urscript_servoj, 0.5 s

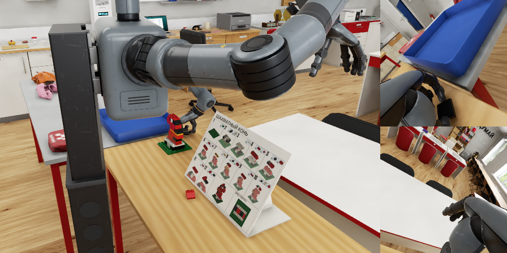R joints 61 85 -34 105 -100 80 -144, 553 -243 533, 1 0 -100, 100 0 1, 96, tips 17 -13 122, 29 106 123, 6 107 125, -18 107 121. L joints 47 51 -119 24 -56 73 -37, 382 562 8, -1 -1 -100, 96 -27 -1, 14, tips 17 -24 107, 26 -66 109, 6 -44 71, -13 -40 63. Torso joints 769. Base. Camera -75 -977 760, 27 87 -40, 96 -30 0
servoj([1.0629, 1.4884, -0.5915, 1.8387, -1.7426, 1.3986, -2.5197]) # right
rq_move(0) # right
set_thumb([0.017, -0.013, 0.122]) # right
set_index([0.029, 0.106, 0.123]) # right
set_middle([0.006, 0.107, 0.125]) # right
set_ring([-0.018, 0.107, 0.121]) # right
servoj([0.8267, 0.8823, -2.0847, 0.4214, -0.9801, 1.2761, -0.6424]) # left
rq_move(217) # left
set_thumb([0.017, -0.024, 0.107]) # left
set_index([0.026, -0.066, 0.109]) # left
set_middle([0.006, -0.044, 0.071]) # left
set_ring([-0.013, -0.040, 0.063]) # left
set_torso([0.769])
set_base([0.000, 0.000, 0.0000])

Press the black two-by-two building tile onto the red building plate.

servoj([1.0618, 1.4905, -0.5905, 1.8400, -1.7414, 1.3978, -2.5197]) # right
servoj([1.0505, 1.2157, -2.0789, 0.8864, -1.0435, 1.3479, -0.3817]) # left
rq_move(255) # left
set_thumb([0.018, -0.026, 0.106]) # left
set_index([0.026, -0.061, 0.107]) # left
set_middle([0.006, -0.044, 0.066]) # left
set_ring([-0.013, -0.041, 0.059]) # left
set_base([0.000, 0.000, -0.0003])
